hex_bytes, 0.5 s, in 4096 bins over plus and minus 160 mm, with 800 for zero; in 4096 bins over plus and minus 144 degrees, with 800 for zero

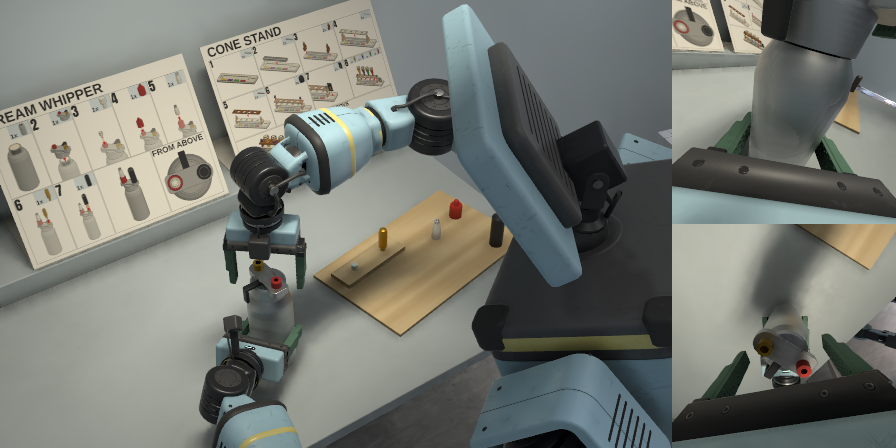R -133 1037 1121, -1 100 0, 99 1 -12, 101. L -130 1160 1127, 31 23 92, 95 0 -32, 76. Base. Camera 1227, -1 64 77, 100 2 0

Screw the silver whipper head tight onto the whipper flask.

7F97FE7FF7FE7FB49D14B800800800800800800650800800800
